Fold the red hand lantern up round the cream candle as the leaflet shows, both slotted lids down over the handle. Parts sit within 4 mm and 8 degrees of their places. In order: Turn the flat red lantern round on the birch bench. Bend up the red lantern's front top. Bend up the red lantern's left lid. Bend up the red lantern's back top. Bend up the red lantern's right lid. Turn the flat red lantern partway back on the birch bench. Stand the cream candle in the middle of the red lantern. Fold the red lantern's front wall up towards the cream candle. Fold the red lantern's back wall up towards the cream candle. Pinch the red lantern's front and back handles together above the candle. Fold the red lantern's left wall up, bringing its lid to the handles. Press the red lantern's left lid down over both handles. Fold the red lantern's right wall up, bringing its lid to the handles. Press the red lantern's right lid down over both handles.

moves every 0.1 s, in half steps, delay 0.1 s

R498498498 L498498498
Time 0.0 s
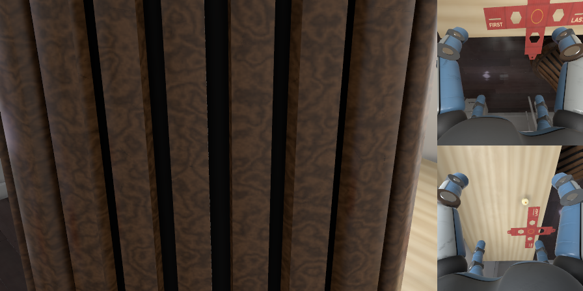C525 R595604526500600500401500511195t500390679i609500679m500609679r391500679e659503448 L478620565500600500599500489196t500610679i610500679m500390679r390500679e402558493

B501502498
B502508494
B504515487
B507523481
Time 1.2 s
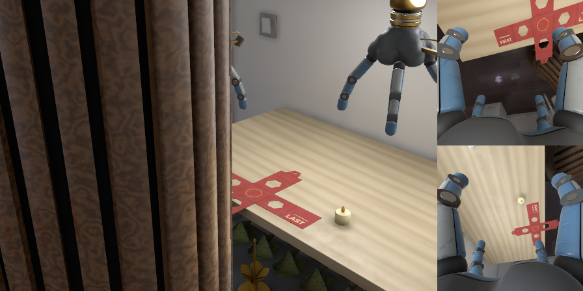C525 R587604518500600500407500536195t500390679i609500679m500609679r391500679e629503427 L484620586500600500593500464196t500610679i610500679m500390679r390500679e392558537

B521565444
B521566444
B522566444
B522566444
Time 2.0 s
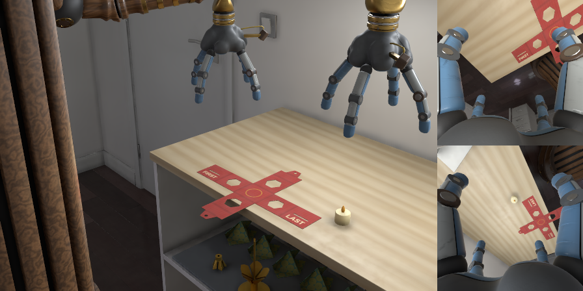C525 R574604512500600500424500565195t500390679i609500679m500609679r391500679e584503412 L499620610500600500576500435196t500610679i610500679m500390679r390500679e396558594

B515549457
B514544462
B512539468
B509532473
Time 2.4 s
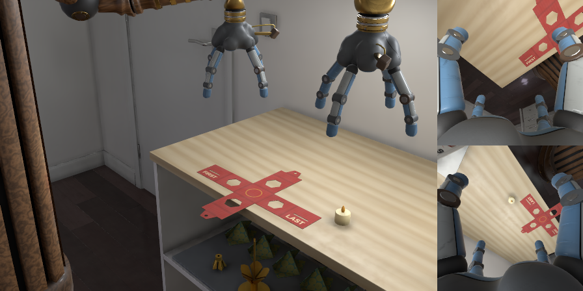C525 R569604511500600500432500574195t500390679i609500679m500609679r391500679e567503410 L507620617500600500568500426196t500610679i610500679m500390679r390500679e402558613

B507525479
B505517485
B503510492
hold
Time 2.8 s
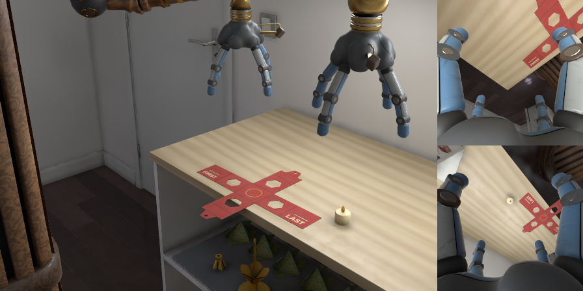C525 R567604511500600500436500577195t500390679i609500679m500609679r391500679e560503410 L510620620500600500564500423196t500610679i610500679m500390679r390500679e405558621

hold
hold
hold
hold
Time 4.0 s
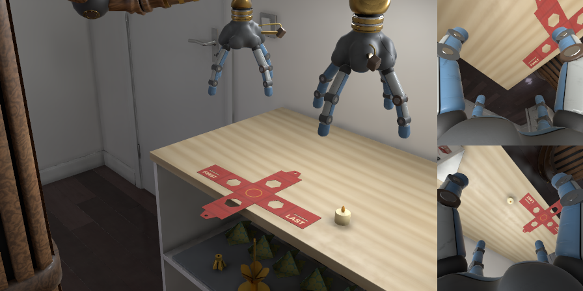C525 R567604510500600500436500577195t500390679i609500679m500609679r391500679e560504410 L510620619500600500564500423196t500610679i610500679m500390679r390500679e406560622

Re502514504 Le509516507
Re502514504 Le511516507
Re502514504 Le511518507
Re502516504 Le511520509
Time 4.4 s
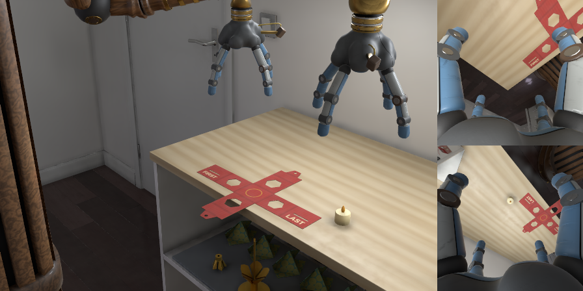C525 R567604510500600500436500577195t500390679i609500679m500609679r391500679e560506409 L510620619500600500564500423196t500610679i610500679m500390679r390500679e406564623

Re502520504 L498498500e513522509
R496496500e502520504 Le513522509
Re502518504 Le513522509
Re502520504 L496498500e513522509
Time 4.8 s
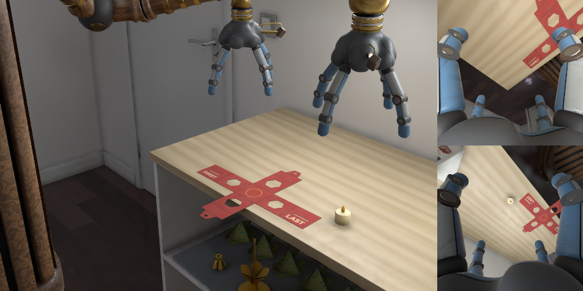C525 R567604510500600500436500577195t500390679i609500679m500609679r391500679e560510408 L510620619500600500564500423196t500610679i610500679m500390679r390500679e407570625

Re502520504 Le513520509
Re502520504 Le513520509
Re503520506 Le513522509
Re503522506 Le513522509
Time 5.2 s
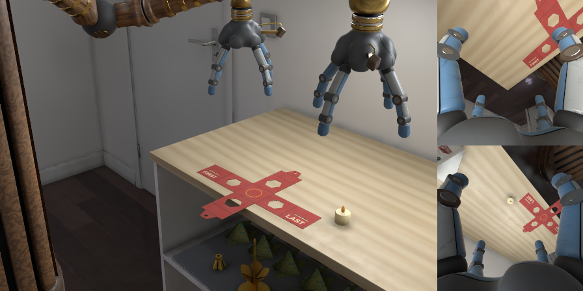C525 R567604510500600500436500577195t500390679i609500679m500609679r391500679e560514407 L510619619500600500564500423196t500610679i610500679m500390679r390500679e409575627

Re503520506 Le515520509
Re501520506 Le515520507
Re501520506 Le513520507
Re501520506 Le513520507
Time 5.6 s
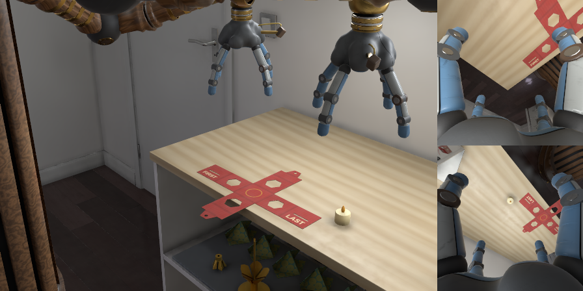C525 R567603510500600500436500577195t500390679i609500679m500609679r391500679e560518407 L510619619500600500564500423196t500610679i610500679m500390679r390500679e410580629

Re501520506 Le513520507
R496500500e501520506 Le513518507
Re501520506 Le513518507
Re501520506 L496500500e513518507
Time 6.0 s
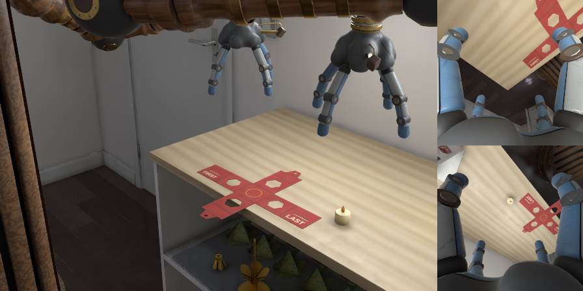C525 R567604510500600500436500577195t500390679i609500679m500609679r391500679e559522406 L510619619500600500564500423196t500610679i610500679m500390679r390500679e412585630

Re501520506 Le513518507
Re501516506 Le513512505
Re501512506 Le510508503
Re503512508 L498500500e508506503
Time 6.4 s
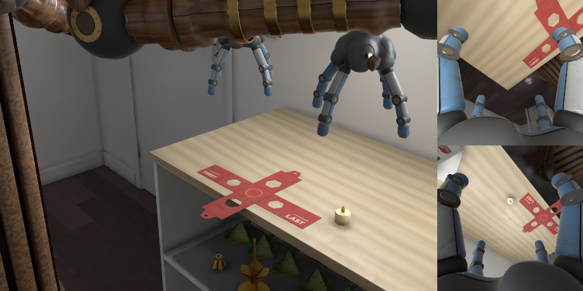C525 R567604510500600500436500577195t500390679i609500679m500609679r391500679e559524406 L510619620500600500564500423196t500610679i610500679m500390679r390500679e414588632

Le506504503
hold
R498500500
hold
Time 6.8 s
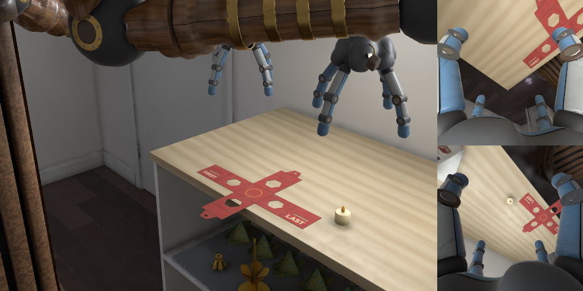C525 R567604510500600500436500577195t500390679i609500679m500609679r391500679e559525406 L510619620500600500564500423196t500610679i610500679m500390679r390500679e414589632

hold
hold
R489506507500512500500t500502500i499500500m500499500r501500500 L487504495502512500500e493484513
R479514516500526500500t500508502i489500503m500489503r511500503 L477510490504526502500e480468524
R469526529500546500500t500502500i498500500m500498500r502500500 L462516483506542503500e467446535
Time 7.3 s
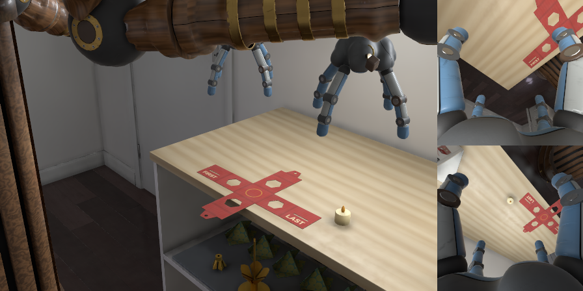C525 R566605511500600500441500581195t500392679i608500679m500608679r392500679e559526408 L509620619499600502559502419196t500610679i610500679m500390679r390500679e412586635

R459538538500562500500t500504501i493500502m500493502r507500502 L450520477509558505500e458422544
R454544542500570500500t500513503i480500504m500480504r520500504 L441526473511568505500e451432539
R452544545500574498500t500501500i498500500m500498500r502500500 L437528472510572503500e450462525
R452546545500576500500t500506501i491500501m500491501r509500501 L437528470512572501500e445486517
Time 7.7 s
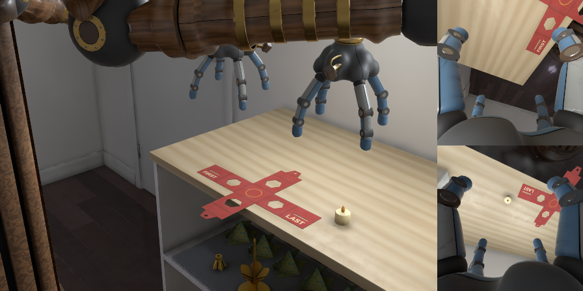C525 R558614520500600500486500599170t500403682i593500683m500593683r407500683e563529418 L498626614499599511517511402196t500610679i610500679m500390679r390500679e401572643

R452546545502576500500t500491497i513500496m500513496r487500496 L437528470512572499500e443494513
R452546545502574500500 L437528470512572497500e439494510
R452546545500574500500t500493498i511500497m500511497 L437528470512572497500e429492511
R454544544500576500500 L437528472510572495500e420492507
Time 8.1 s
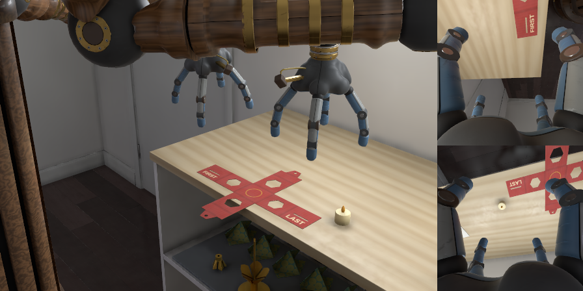C525 R548624530500600500543500590188t500395679i603500680m500603680r397500680e566536430 L485632608509598520462521410196t500610679i610500679m500390679r390500679e386570646

R454546544502576500500 L437528472509570493500e408490506
R454546544502574500500 L437528472507570491500e400486501
R454546542502574500500 L437526472507572489500e391480496
R454544544502576500500 L437528474505572489500e383476491
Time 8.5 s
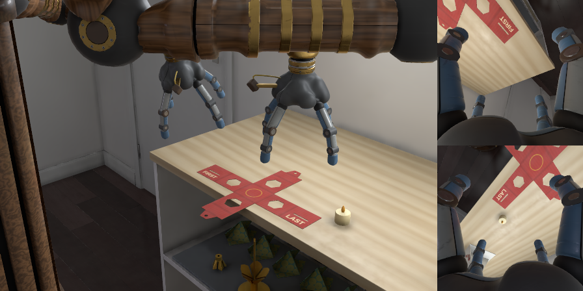C525 R538635540500600500586500552192t500394679i605500679m500605679r395500679e567545443 L472639601525595518422531445196t500610679i610500679m500390679r390500679e364567646

R454546544500576500500 L437528472503572488500e380468483
R454546542500574500500 L439528473501572486500e382452479
R454546542502574498500 L439528473499572486500
R456546542502574498500 L439528473497572486500
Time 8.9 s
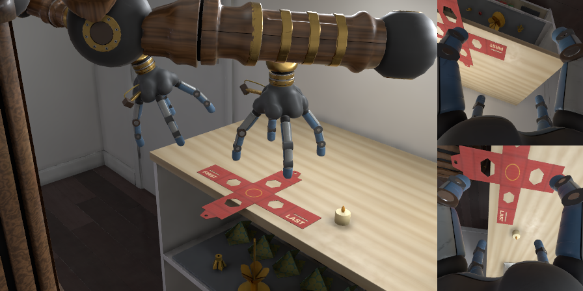C525 R528645550500600499600500495192t500394679i605500679m500605679r395500679e565556457 L459645595540592502409540496196t500610679i610500679m500390679r390500679e339557642

R456546540502574500500 L441528475497570488500
R459548538502568500500e478562548 L452524480495562490500
R465554533502558500500e478556542 L464518485493548493500
R478562522502540500500e480550528 L479510494495528494500
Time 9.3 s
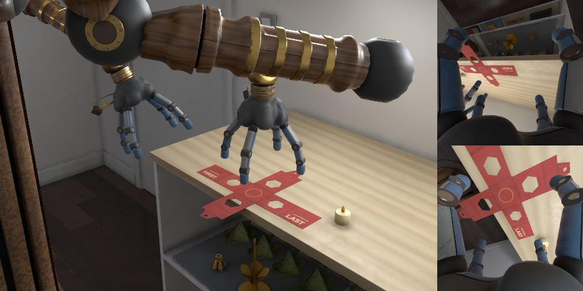C525 R519657560500600499583500444192t500394679i605500679m500605679r395500679e561570467 L447651589544588479421548538196t500610679i610500679m500390679r390500679e333538641

R489564509502520500500e483544514 L492502497498512498500
R494552499502506500500e488532505
R498534496
R500516496 L500500498
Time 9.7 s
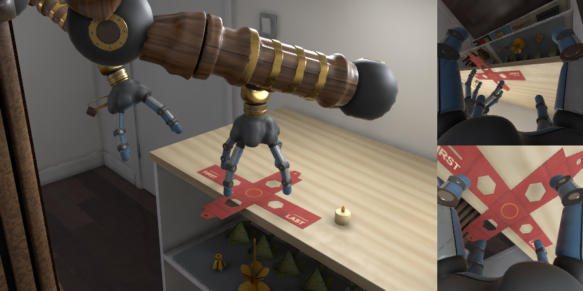C525 R516669562500600499574500432192t500394679i605500679m500605679r395500679e558577469 L445652589543586474426550545196t500610679i610500679m500390679r390500679e335534642

hold
hold
hold
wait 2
R500496496 L499498494
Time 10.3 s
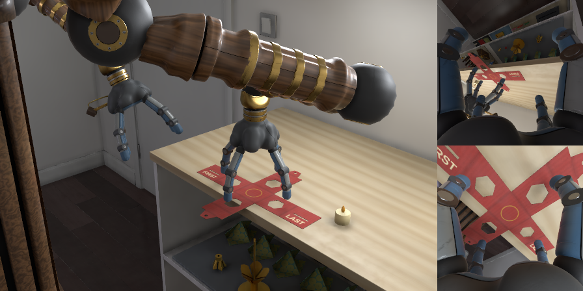C525 R516671562500600500574500433192t500394679i605500679m500605679r395500679e558578469 L445652589543586474426550544196t500610679i610500679m500390679r390500679e335534642

R499496494 L499498492
hold
hold
R500500498 L500498498
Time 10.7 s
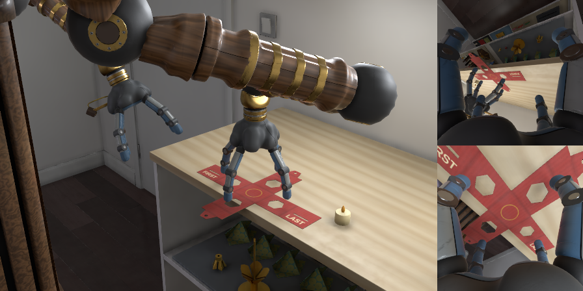C525 R516670562500600500574500433192t500394679i605500679m500605679r395500679e558578468 L445652588543586474426550544196t500610679i610500679m500390679r390500679e335534642

hold
Lt500482507i491499504m500509504r509500504
Lt500443513i469498511m500531511r531499511
Lt500408504i444496512m499556512r556497512
Lt500391477i435496506m499565506r565497506
Lt500420469i456497501m499544502r544498501
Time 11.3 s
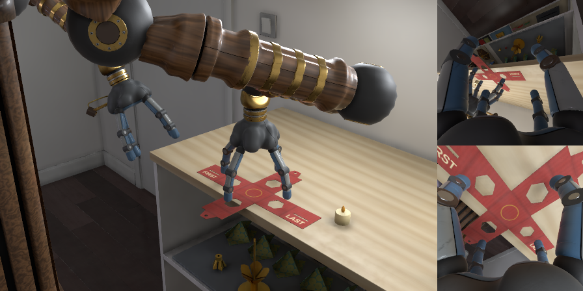C525 R516670562500600500574500433192t500394679i605500679m500605679r395500679e558578469 L445652588543586474426550544084t500533690i570497691m500430691r430498691e335534642

Lm500522499r522499499
hold
Lt500501500i494500497m500506496r506500497
Lt500507505i490502484m500511485r510501484
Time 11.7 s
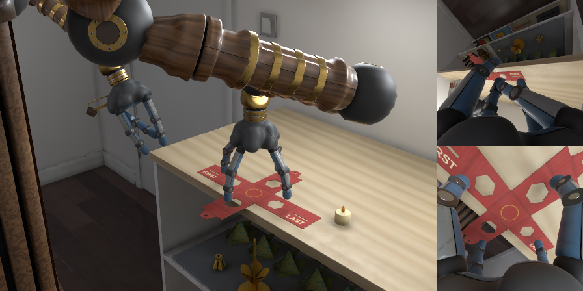C525 R516670562500600500574500433192t500394679i605500679m500605679r395500679e558578469 L445652588543586474426550544000t500473662i538495690m499462691r462497691e335534642

Lt500519513i493504462m501507461r509503462
Lt500521514i503504451m501501450r497503453
Li506503462m501498460r491502464
Lt500511506i507501480m500499476
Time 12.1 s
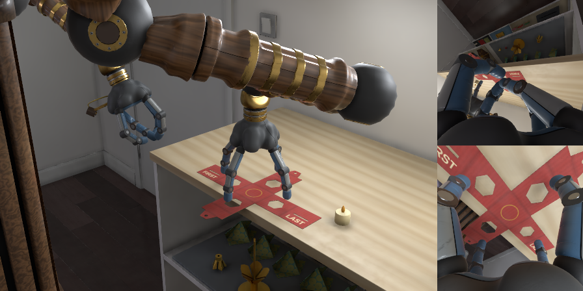C525 R516670562500600500574500433192t500394679i605500679m500605679r395500679e558578469 L445652588543586474426550544000t500493675i527499644m500472646r473500646e335534642

Lt500505502i505501494m500494496r494500496
Li504500498m500496496r497500496
Lr498500496
R497506494500502500500
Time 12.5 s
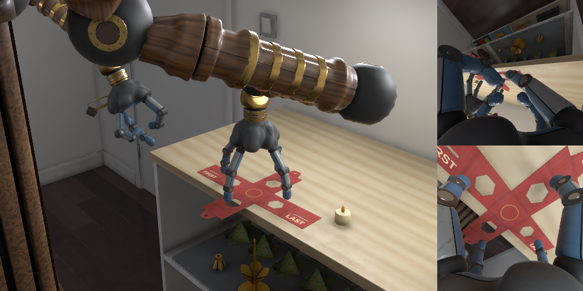C525 R516670562500600500574500433192t500394679i605500679m500605679r395500679e558578469 L445652588543586474426550544014t500500678i534500633m500467633r466500635e335534642

R497516492
R497522492 Lr500500499
R497522494
R500516496
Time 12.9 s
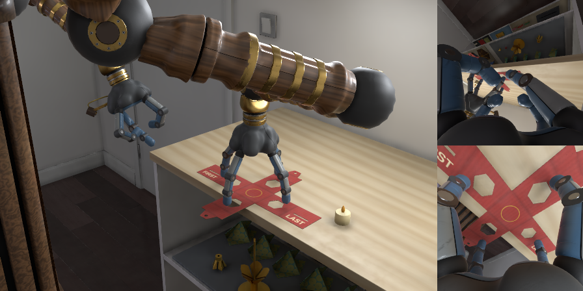C525 R516674561500600500573500432192t500394679i605500679m500605679r395500679e557581468 L445652588543587474426550544015t500500678i534500632m500466632r466500632e335534642

R500510496
Re501494506
hold
Rr499500500
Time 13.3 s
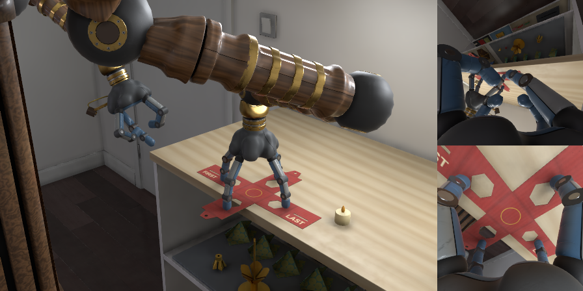C525 R516676561500600500573500432192t500394679i606500679m500606679r395500679e557580468 L445652588543586474426550544015t500500678i534500632m500466632r466500632e335534642

hold
Rt500501500
L502508496
L503520494
R500502498 L507532487
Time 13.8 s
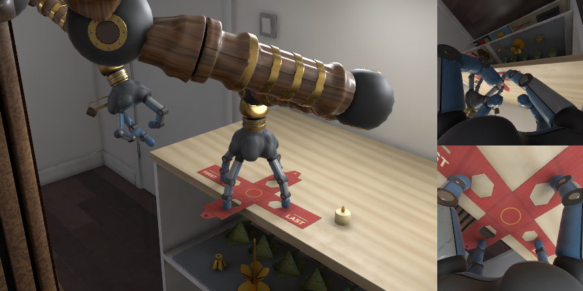C525 R516676561500600500573500432192t500394679i606500679m500606679r394500679e557580468 L445653588543586474426550544015t500500678i534500632m500466632r466500632e335537642

L514540477500496500500
L524546460502492500500
Rr500500499 L531548445502492500500
R500504498 L538542432502488500500
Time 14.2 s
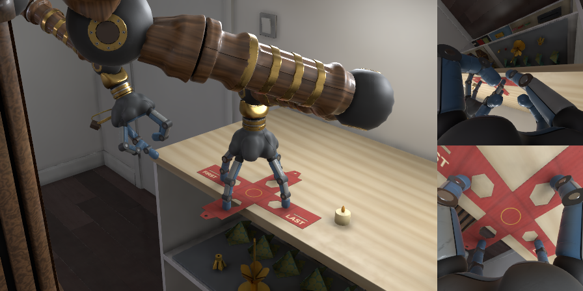C525 R516676561500600500573500432192t500394679i606500679m500606679r394500679e557580468 L449663582544586475424550542015t500500678i534500632m500466632r466500632e336559641

R502504502 L543534422502486500500
R503506510500496500500 L547530417500486500500
R504506518500494500500m500499500 L547532417500486500500
R504506526500494500500r501499501 L547532419502486500500
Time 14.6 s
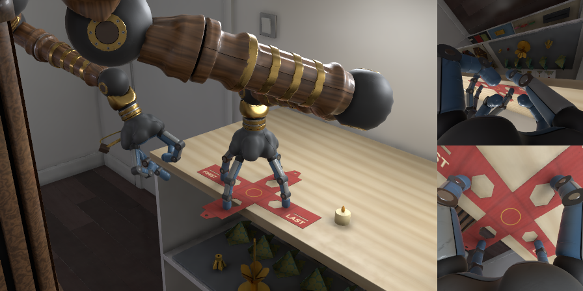C525 R516676562500600500575500434192t500395679i606501679m499607678r394500678e557580470 L459671565546586479421550534015t500500678i534500632m500466632r466500632e343590633

R505506534500492500500 L545530420502486500500
R503506536498490500500i499499500 L545530420502486500500
R503506536500490498500i499499500m502497501 L543530422500486500500
R505506534500490498500 L536526432500488500500
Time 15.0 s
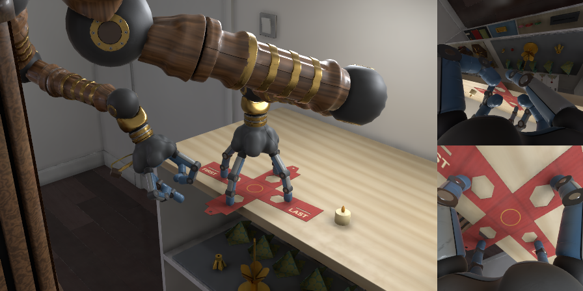C525 R517676570500600500579500438193t500395679i606501679m499607678r393500678e555580477 L469678548548587485417550526015t500500678i534500632m500466632r466500632e355614620

R505506530500492500500m502497501r503500501 L529520445502490500500
R502506522500494500500i500499500 L520514460502492500500
R501506514e494496521 L512508473
R501506508m502496501r504500501 L505504487
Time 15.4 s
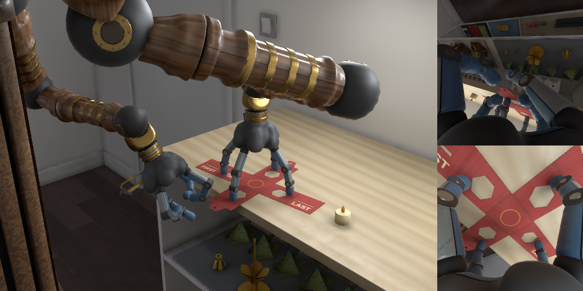C525 R518676575500600500582500443193t500394679i606500679m499607678r393500678e554579481 L475682537548587488416550521015t500500678i534500632m500466632r466500632e361624611

hold
Rm502496502r504500502
hold
Ri500499501m502496502r504500502
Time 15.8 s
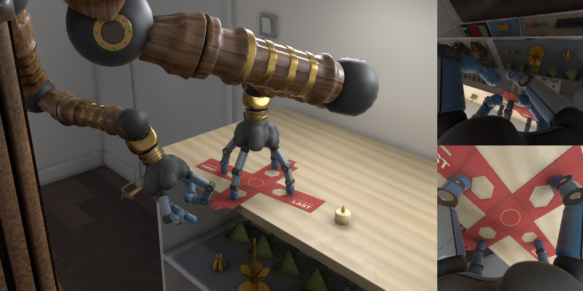C525 R518676576500600500582500443192t500394679i606500678m500607679r393500679e554579482 L475683537548587489416550521015t500500678i534500632m500466632r466500632e362624611

hold
Rr504500501 L500500500
R500508498500498500500 L500500502
Rm501496501
Rr505500501
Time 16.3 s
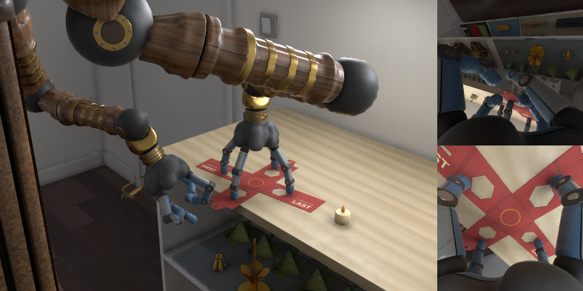C525 R518676576500600500582500443192t500394679i606500679m501606679r394500679e554578482 L476683537549587489416550521015t500500678i534500632m500466632r466500632e361624611

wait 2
R498506500t500500501i500499500 L509498511
L522498526
Ri499499499m500497501 L536500541
Rr504501502 L545500552
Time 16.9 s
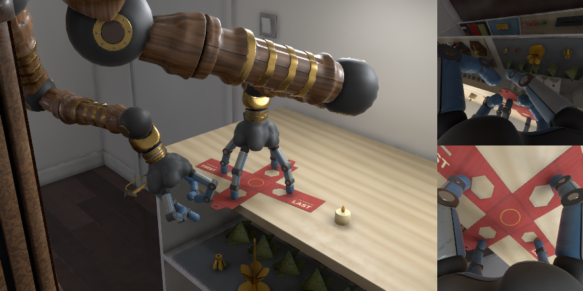C525 R518676576500600500582500443191t500394679i606500679m501605679r395500679e554579482 L479683541548587488416550521015t500500678i534500632m500466632r466500632e363623613

L545496552500502500500
R498508498t500500499r503501501 L536492543500502498500
L520484524497500494500
Ri500500501 L507478509497500488500
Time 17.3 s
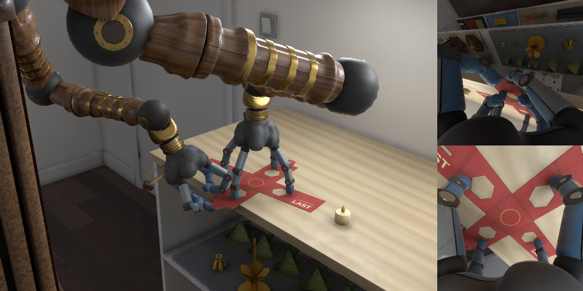C525 R518676576500600500582500443192t500394679i605499678m500606679r395500679e554578482 L488682552549586488416550521015t500500678i534500632m500466632r466500632e366620617

L501476506499500484500
Ri500501501r502501501 L501478506497500484500
L505480508494500482500
L507480509496500482500t500499500
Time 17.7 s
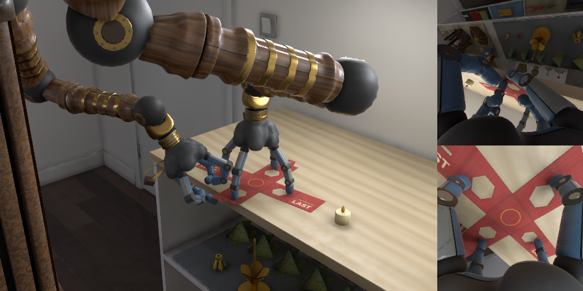C525 R518676576500600500582500443191t500394679i605500679m501605679r396500679e554578482 L489677553558580485422560520016t500501679i534500632m500466632r466500632e358618617

Rr501500501 L507484511497500484500
Ri501500500m500498500 L507490509497500486500
Rr501500500 L502498502499500494500
Rm499499500 L495506492500500502500t500498499
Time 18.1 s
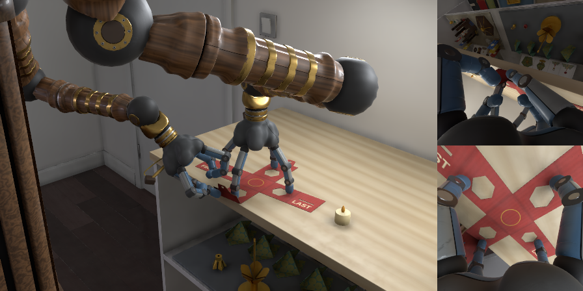C525 R518676576500600500582500443190t500394679i605500679m500604679r395500680e554578482 L491674555566573483429568518016t500501679i534500632m500466632r466500632e353617616

L488514483501500508500
Rm499500500r501500500 L479518472503500514500
Rr500500501 L466514455505500516500
Rm499501500r500500501 L455510444505500514500
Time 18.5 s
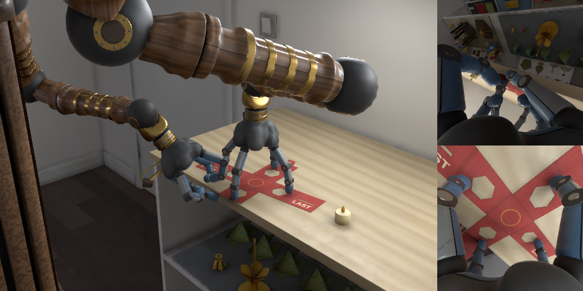C525 R518676576500600500582500443190t500394679i605500679m500604679r395500679e554578482 L487677551560578484424562519014t500499679i534500632m500466632r466500632e356619615

L459506448503500512500t500501500e504522480
L468504461503500510500
Rm500501500r500500499 L482502478
Ri501499499
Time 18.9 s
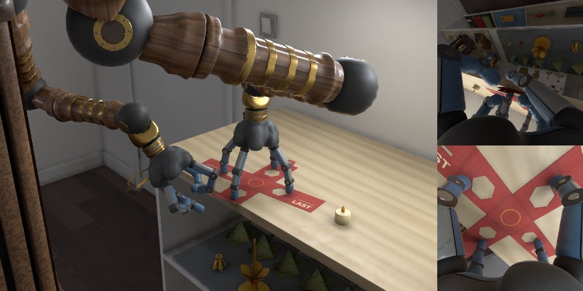C525 R518676576500600500582500443191t500394679i606500679m500605679r395500680e554579482 L479679541555583486420556521015t500500679i534500632m500466632r466500632e356623611

hold
Rt500500501
R500506496500498500500
R500506496500482500500m501501500r500499500 L496500500500502500500
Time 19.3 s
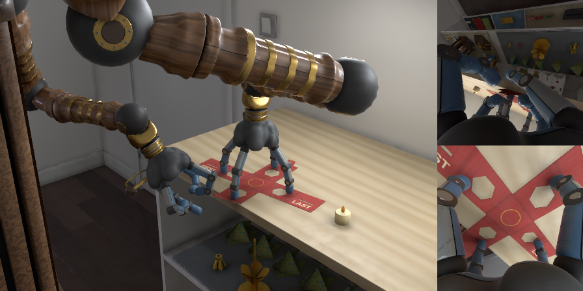C525 R518676576500600500583500444191t500394679i606500678m499605679r395500678e554578482 L479679541554583486420556521015t500500679i534500632m500466632r466500632e357623611

R498508496500460500500 L490502501500504502500
R497506494500440500500e503482510 L484506501500506504500
R497506492500424498500i499500501 L482506504500508504500
R497506492500418498500t500501500i499501501m503499501r500501501e503476514 L482506506500510504500
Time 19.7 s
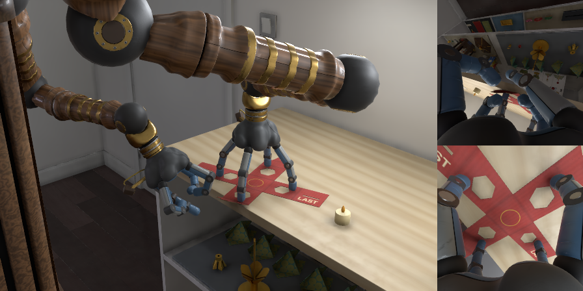C525 R518676576500600500597500474193t500393679i606499678m499607679r394499678e555575483 L476680542552584485419554524015t500500679i534500632m500466632r466500632e356620614

R497506492500416500500e503474514 L482506504500510504500
R497506492500416500500e503476512 L480508504502510504500
R495506492500416498500r501502501e501478514 L480508504502510504500
R497506494500420498500t500501500i499498500m502497500e501482510 L484506505500508504500
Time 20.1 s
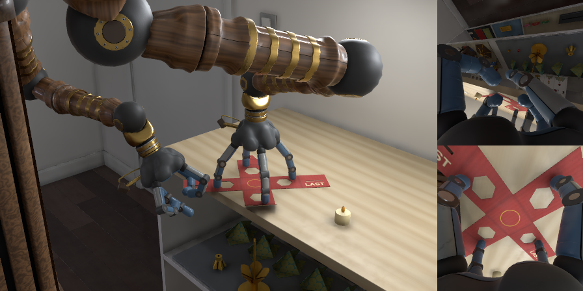C525 R517676575500600500594500535194t500394679i606501679m500607679r394499679e556568485 L472682543549585482420552530015t500500679i534500632m500466632r466500632e355615619

R497508494500430500500r501502500 L491504509500508504500
R499506494500454500500t500502500r501502500e499492508 L507504515
R499506494500478500500 L524500522
Rm500498501 L526492520
